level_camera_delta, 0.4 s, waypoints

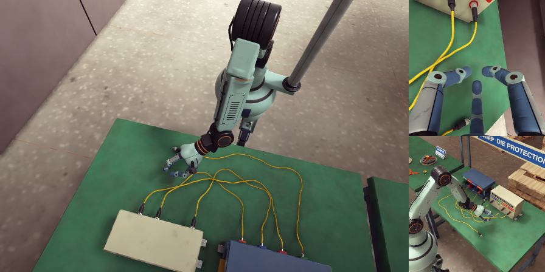R -104 758 274, -75 57 -33, -60 -38 71, 22, tips 0 -19 146, 16 9 146, -16 10 147. Base. Camera 867, 3 87 49, 100 -4 0

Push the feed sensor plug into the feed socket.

R563532580500557499501t500500500i500500500m500500500
